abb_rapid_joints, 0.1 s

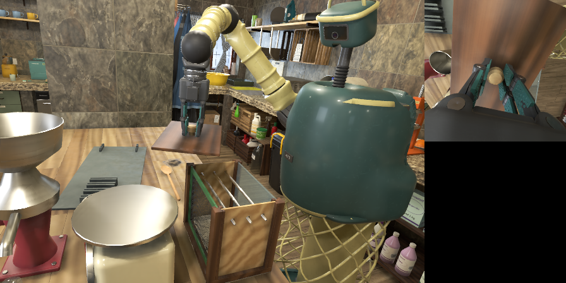R joints 140 16 62 104 -44 -73 -4, 606 92 326, 0 0 -100, -95 30 0, 28. Torso joints 651. Base. Camera 744 831 557, -25 -91 -34, -97 24 8
MoveAbsJ [140.0,15.7,61.6,104.2,-44.5,-72.6,-4.0], vmax, fine, tool0;
g_MoveTo 27.7;
Set_torso [650.7];
Set_base [0.0,0.0,0.0];

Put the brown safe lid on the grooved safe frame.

MoveAbsJ [139.2,12.0,65.3,104.0,-44.2,-72.4,-6.2], vmax, fine, tool0;
g_MoveTo 0.2;
Set_torso [652.1];
